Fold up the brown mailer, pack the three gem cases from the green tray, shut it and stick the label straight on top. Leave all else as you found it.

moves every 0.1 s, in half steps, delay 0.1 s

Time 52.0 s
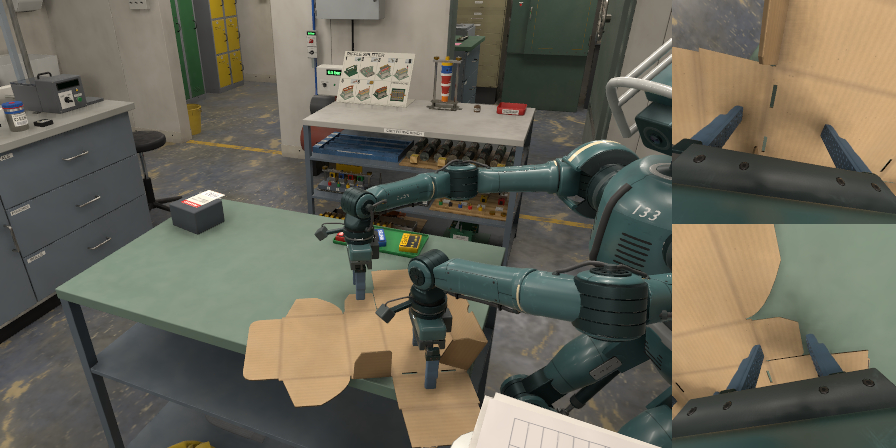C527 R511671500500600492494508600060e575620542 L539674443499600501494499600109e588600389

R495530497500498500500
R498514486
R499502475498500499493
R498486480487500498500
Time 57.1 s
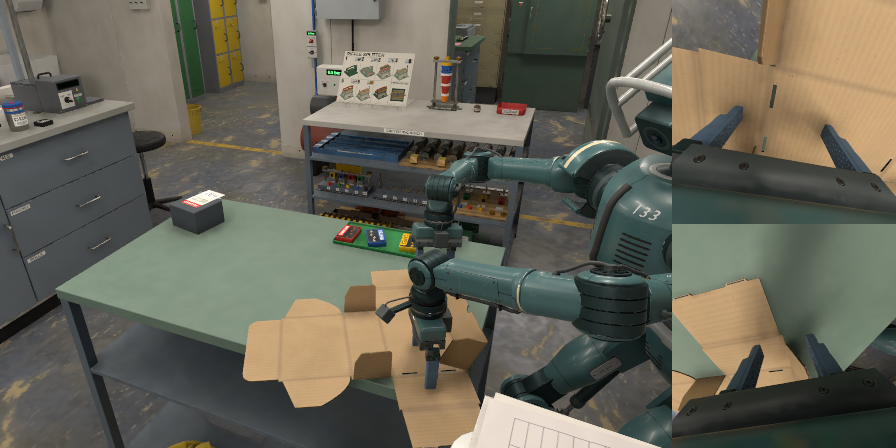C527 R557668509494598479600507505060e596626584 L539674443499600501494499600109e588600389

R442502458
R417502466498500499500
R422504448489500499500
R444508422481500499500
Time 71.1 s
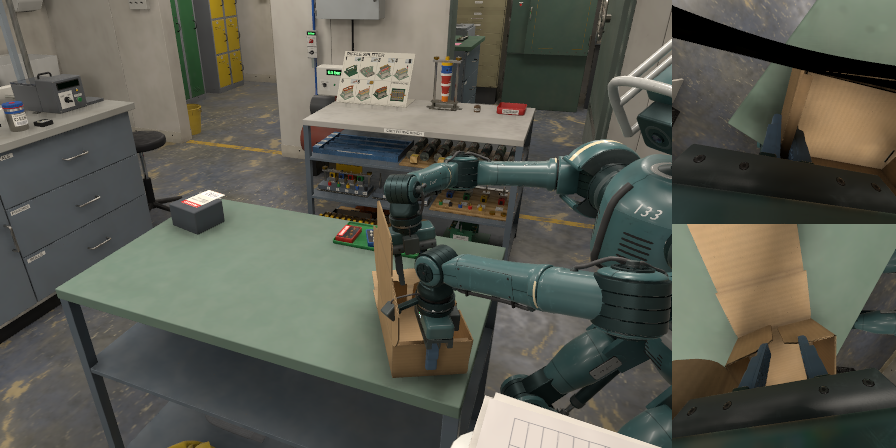C527 R541657491514599491599486506039e577618553 L541668437499600501494499600009e591597384

L499528498
hold
hold
R494528495 L499526498
R495524489 L499522498e497500505
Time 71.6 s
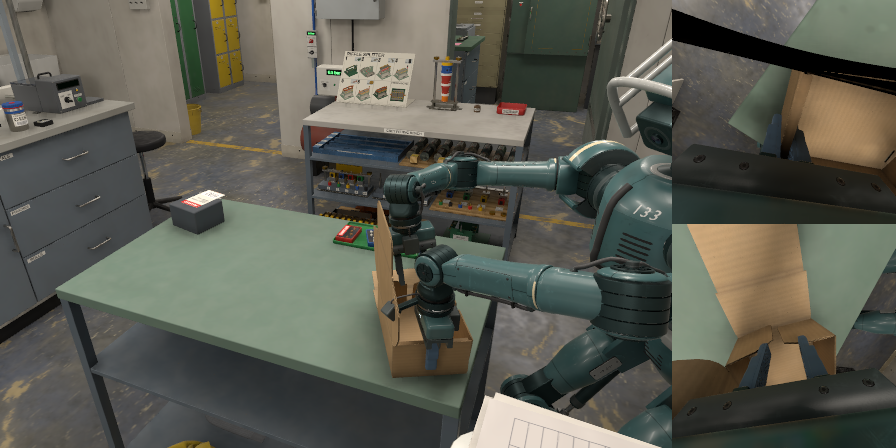C527 R541657490515599492599486505039e577618553 L541668437499600501494499600009e591597384

R495510489501500498500
R494494495
R494484502500496500500
R495480510497490503497
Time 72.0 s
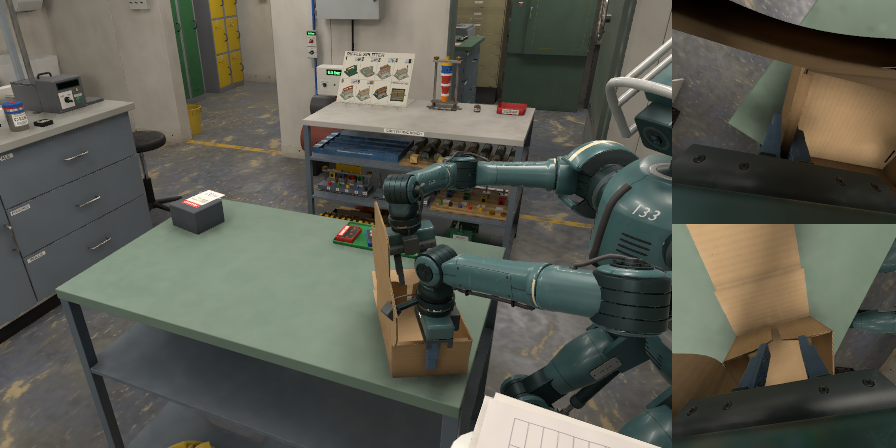C527 R541655490515599492599485506041e576616552 L541668437499600501494499600009e591595384

R494488531494474508500
R494498552494458514496
R493504562490448517500
R492506565491444519497
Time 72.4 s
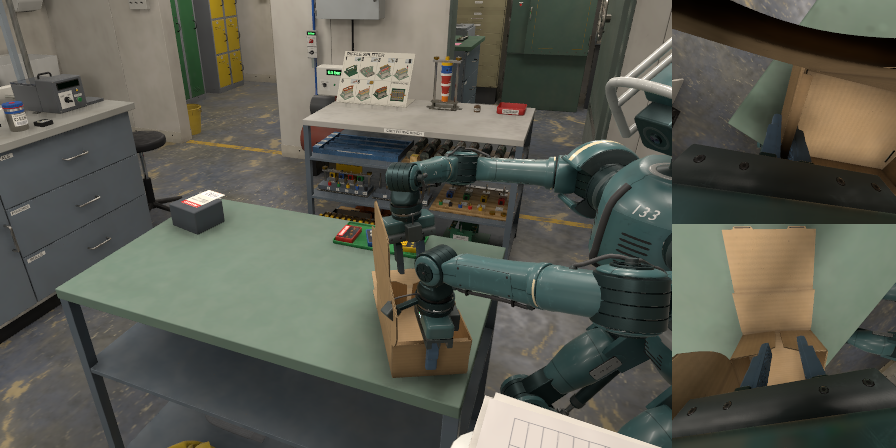C527 R540653500508599490594496535036e580616562 L541668437499600501494499600009e591595384

R492510565492444517500
R493512562494444514467
R494520558499444511500
R493526556506442507500
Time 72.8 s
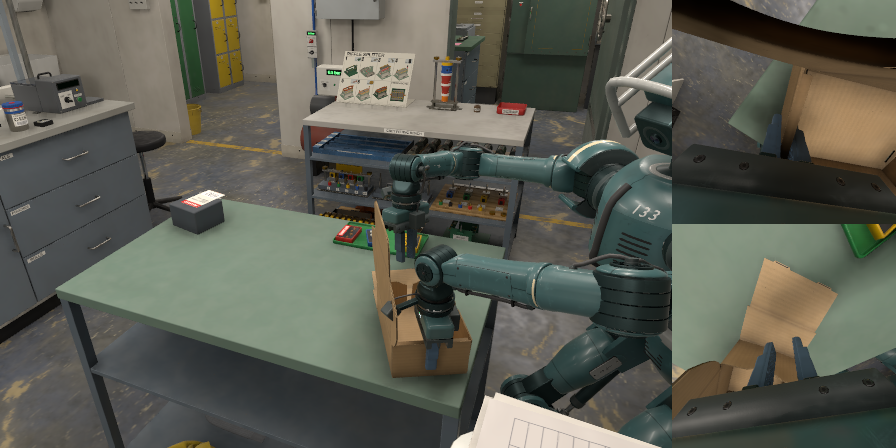C527 R539655514501599487571508570015e587618574 L541668437499600500494499600009e591595384

R493528554509440504500
R493532554509440504500
R492534552509440504500
R492534552509440504500
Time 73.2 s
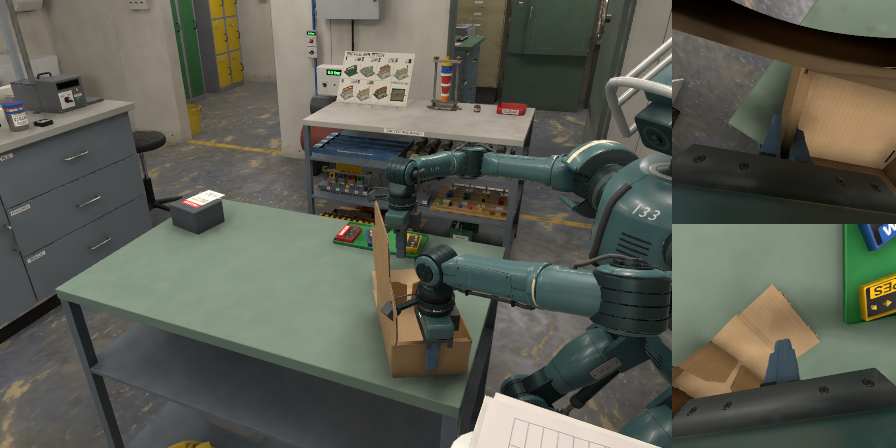C527 R538661526502600495532505595000e590620579 L541668437499600500494499600009e591595384

R490534553507442504500
R491530548507446504500
R494520529505466503500
hold
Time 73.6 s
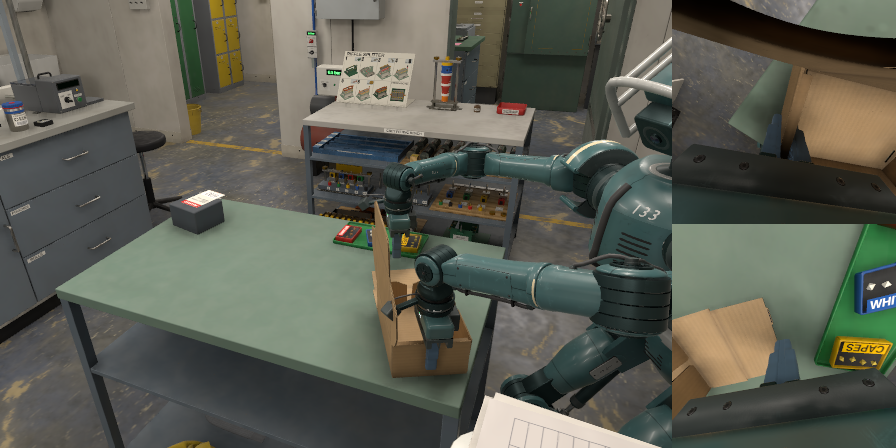C527 R537667535500600500495500600000e594621582 L541668437499600500494499600009e591595384

hold
hold
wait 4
R498524501500498500500
R497546503
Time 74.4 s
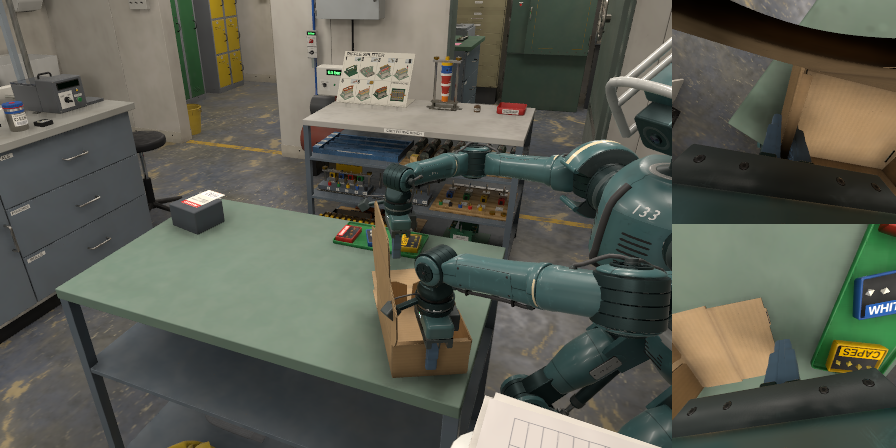C527 R537667535500600500495500600000e594621582 L541668437499600500494499600009e591595384

R497544503
R497526497
R497512484
R499502475
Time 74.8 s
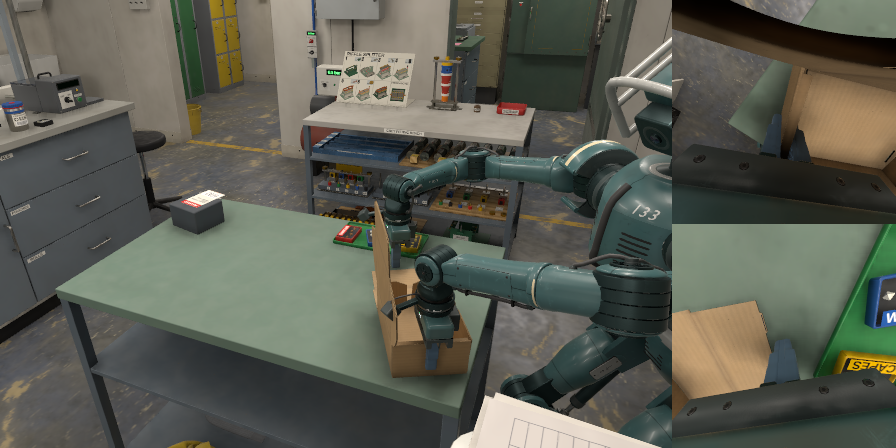C527 R536675535500600500494500600000e594624583 L541668437499600500494499600009e591595384

R499482482494500500500
R497460490485500498500
R498434480466500497500 L499522498
R499424467449500496500
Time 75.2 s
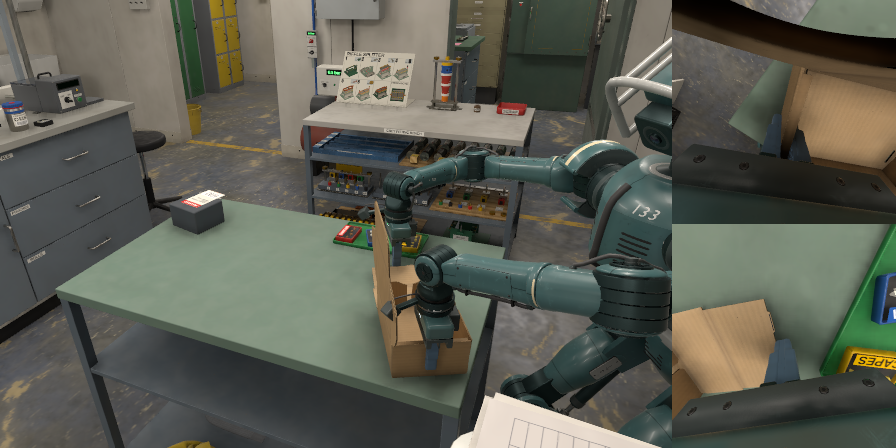C527 R537669532501600492495508600000e595622583 L541668437499600500494500600009e591595384

R500464456439498497500
R500506448441498498512
R502488441466500497500
R503452437498500499527
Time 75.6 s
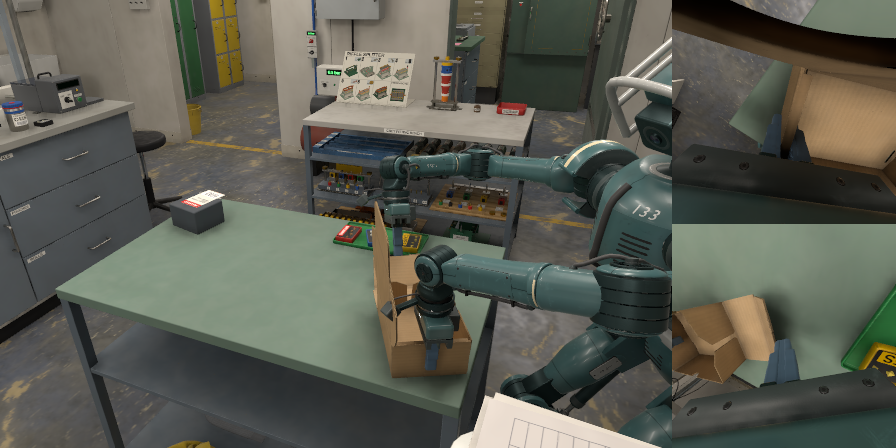C527 R537662525502590456494544590000e598625587 L541668437499600500494500600009e591595384

R500444444517500501500
R501460452527500500526
R501468452532500501500e454458449
R501472448536500502522
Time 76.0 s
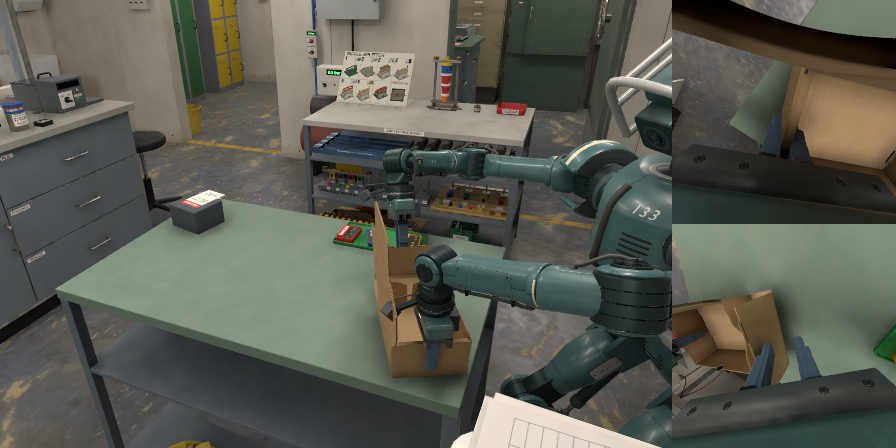C527 R538651512502594466494534594038e589618577 L541668437499600500494500600009e591595384

R501478446538500502500
R502486443536500502520
R502494443534500501500
R501500448529498500500e472454425
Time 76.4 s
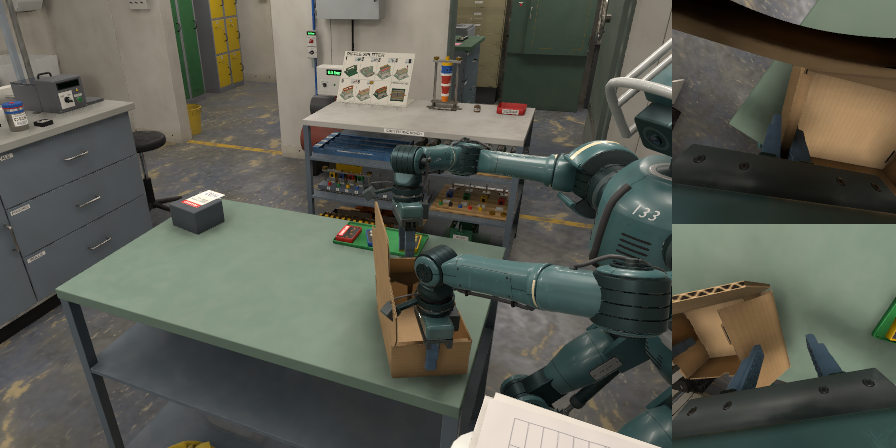C527 R538646500500600493494507600068e579610560 L541668437499600500494500600009e591595384

R501502468519498501500
R499502490506500500500
hold
hold
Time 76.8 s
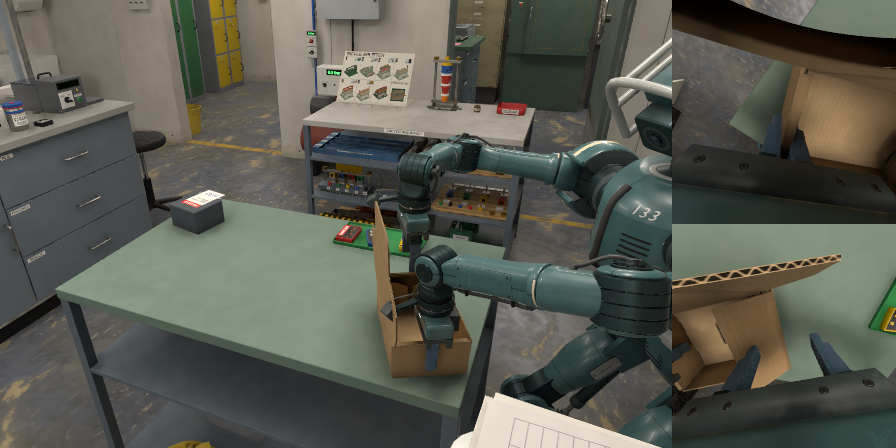C527 R539645494499600504494496600070e578606554 L541668437499600500494500600009e591595384

R496514487506500498512
R495528474510500499516
R495548470510500499500
R497562474
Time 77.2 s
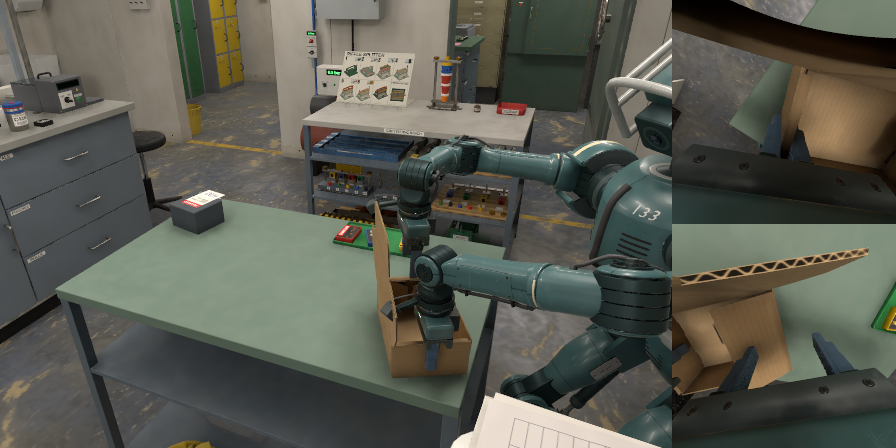C527 R539648491500600507494493600080e576606550 L541668437499600500494500600009e591595384

R497566482498500501495
R497560490489500499481
R498548499487500499500
R497536503489500499477
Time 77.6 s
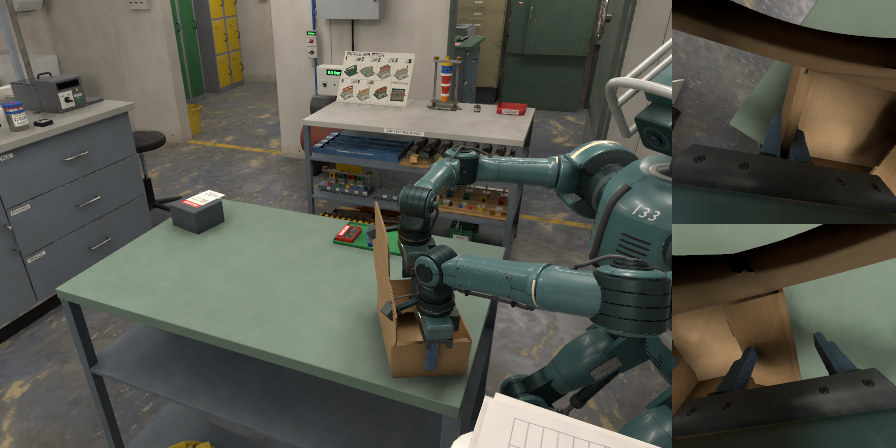C527 R539662487500600504494496600071e576614550 L541668437499600500494500600009e591595384

R497530505494500500500
R498526507498500499480
R498520507
R498516507500500500460
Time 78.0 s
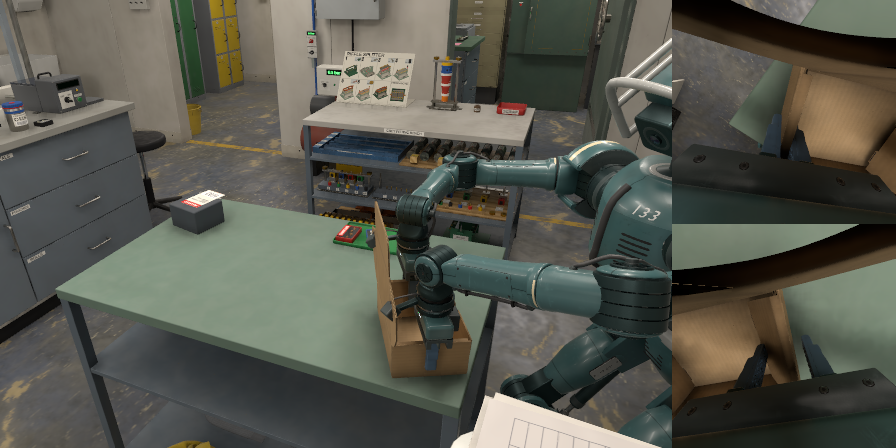C527 R539667488501600500494500600039e577617552 L541668437499600500494500600009e591595384

R498514507500500500462
R497512511
hold
R497510511
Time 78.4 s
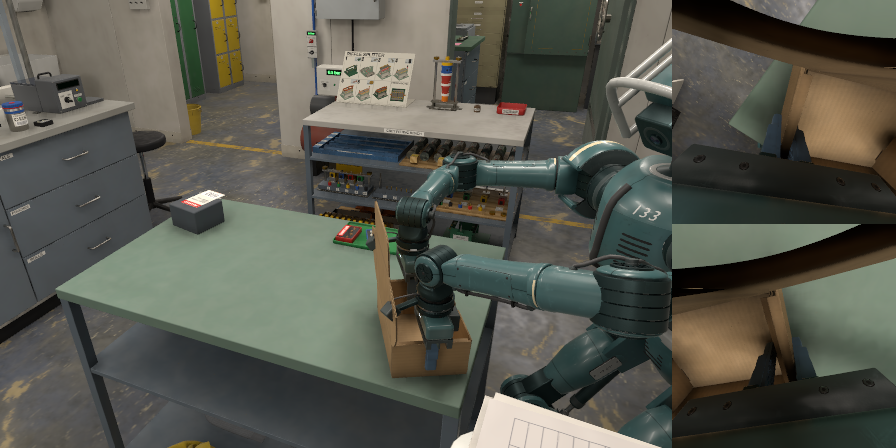C527 R539668488500600497494503600020e577617554 L541668437499600501494499600009e591596384

R496510509
hold
hold
hold
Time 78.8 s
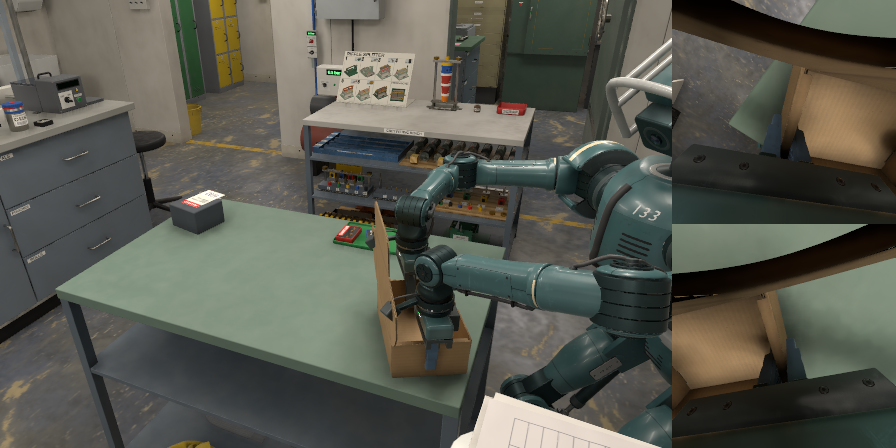C527 R539668490501600500495500600008e577617553 L541668437499600501494499600009e591596384

R496520501
R496530501
R496542501
R496552501
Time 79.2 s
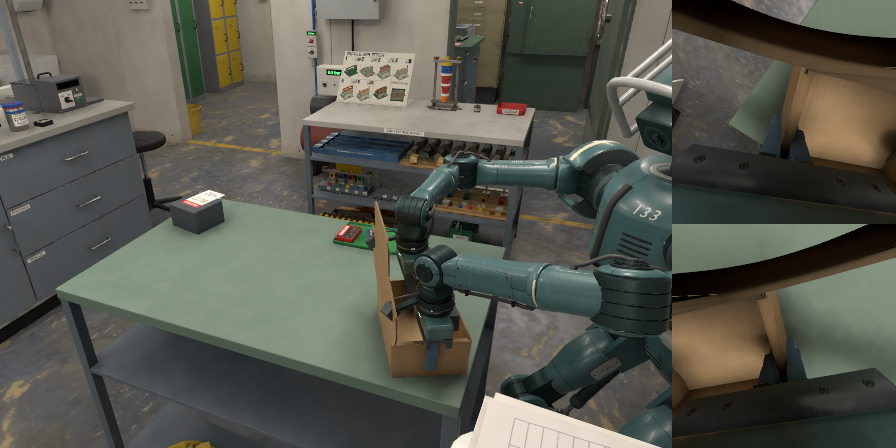C527 R539668490501600500495500600008e577617553 L541668437499600501494499600009e591596384

hold
hold
R496544501
R496534501
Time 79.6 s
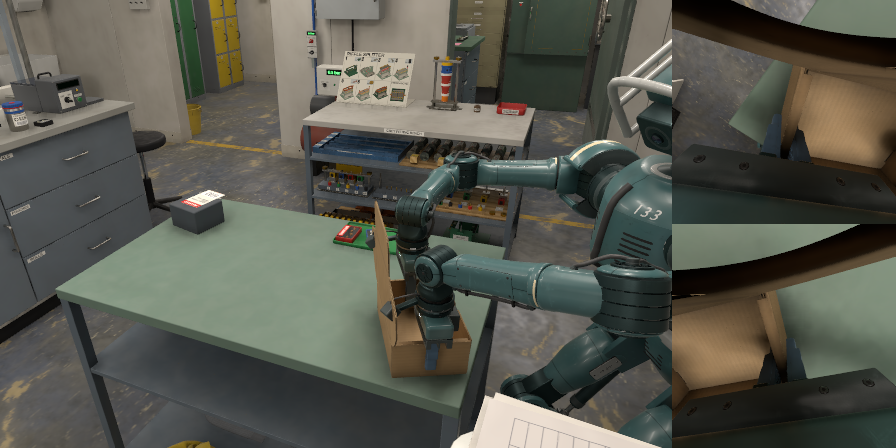C527 R539668490500600500495500600008e577617553 L541668437499600501494499600009e591596384

R498532501
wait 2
R498544501
R498554501
R498556501
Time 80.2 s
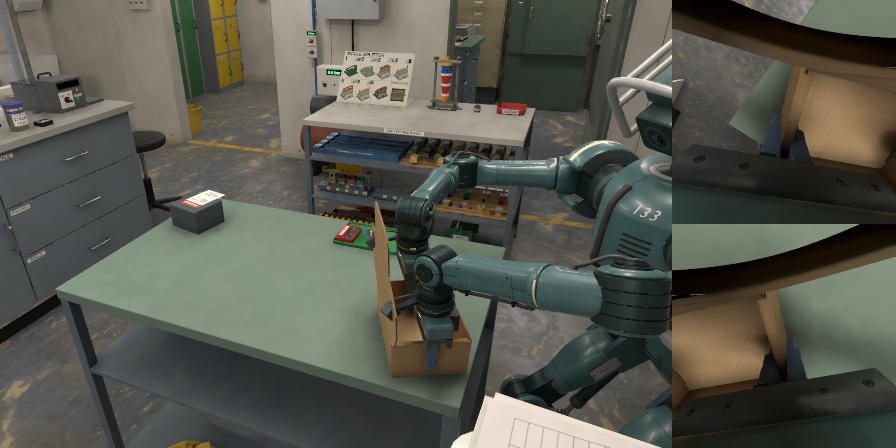C527 R539668490500600500495500600008e577617553 L541668437499600501494499600009e591596384

hold
R498546501
R498536501
R498534501
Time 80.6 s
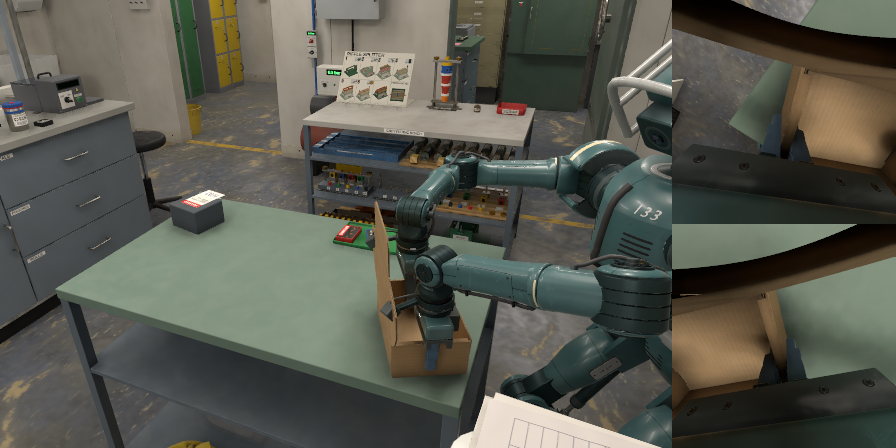C527 R539668490500600500495500600008e577617553 L541668437499600501494499600009e591596384

R498532501
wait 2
R498498501 L499492498
R498466501 L499464498
R505450503500498500500 L507450502499500498500
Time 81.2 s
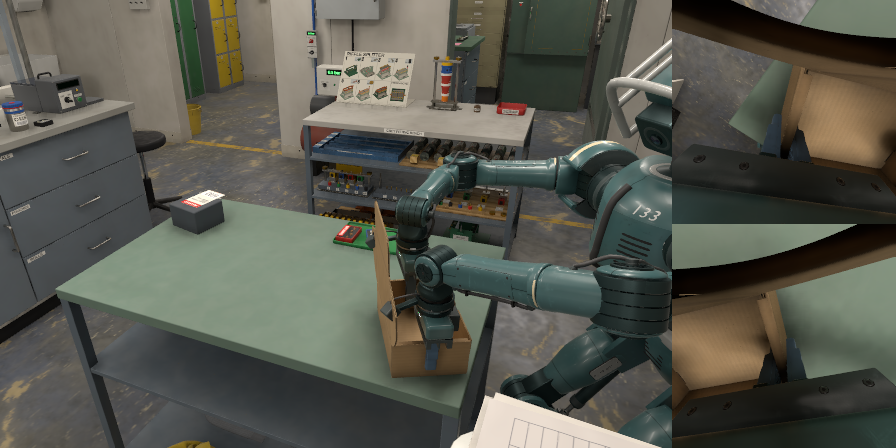C527 R538667490501600500495500600008e577616554 L541667437500600501494499600009e592594384

R514454506 L518456505
R517466510501496502500 L521466508499498498500
R515470508 L519472507
R510482505 L511484503
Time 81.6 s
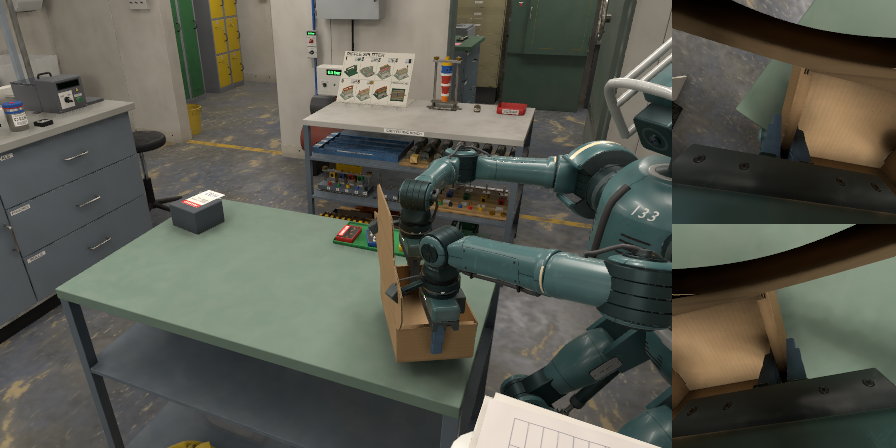C527 R541657491501600500494500600008e578612556 L544658439499600501493499600009e594590383

L504496501
hold
hold
hold
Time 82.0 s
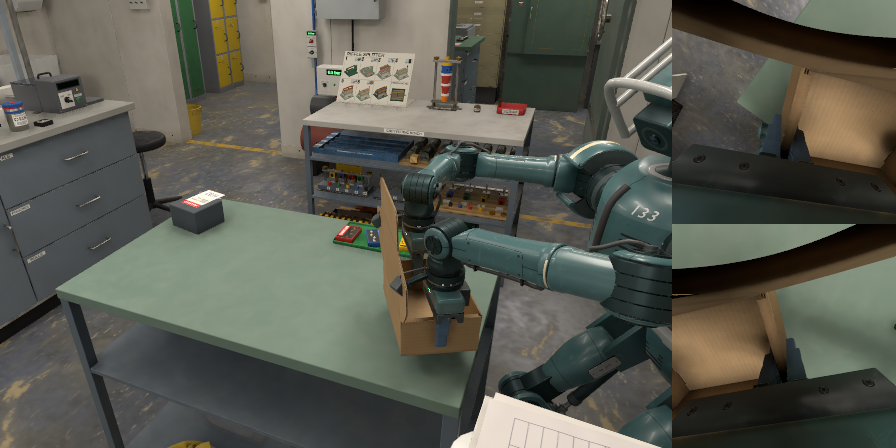C527 R542656492501600500493500600008e578612556 L545656439500600501493499600009e594589382

B498497500
B495493500
B492488500
B489484500
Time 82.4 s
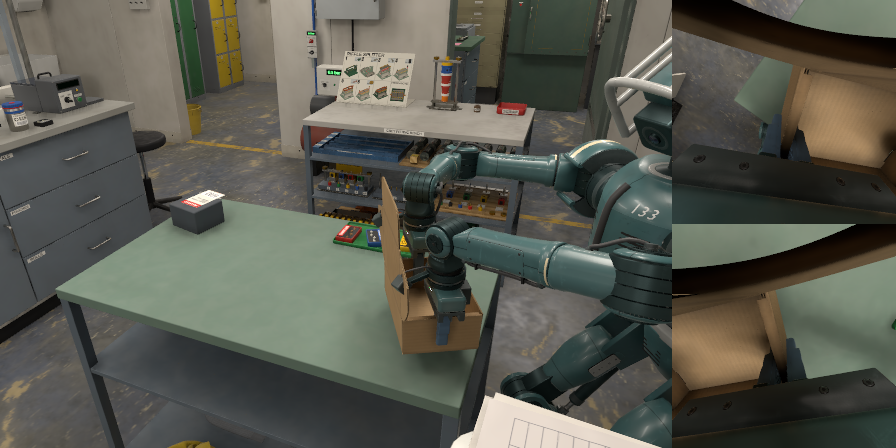C527 R544656494501600500493500600008e580612559 L547656442500600501493499600009e596589385

B485480500
B482476500
B480472500
B478469500
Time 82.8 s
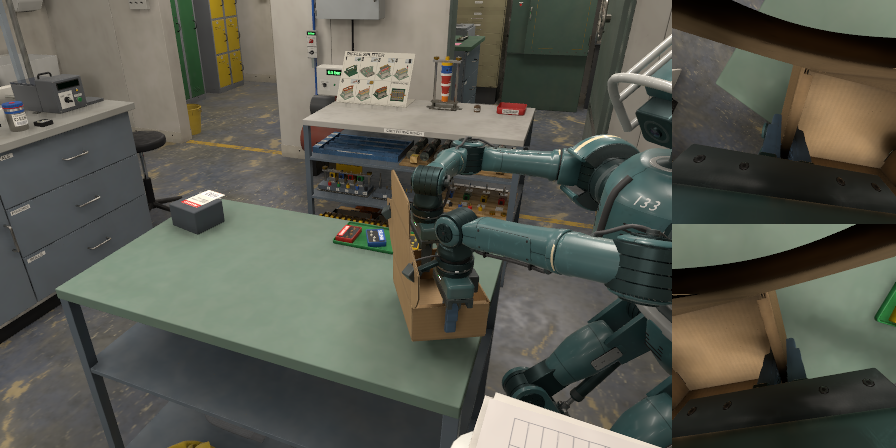C527 R551656505501600500493500600008e586612570 L554656453500600501493499600009e603589396

B477467500
B476465500
B475464500
B474464500
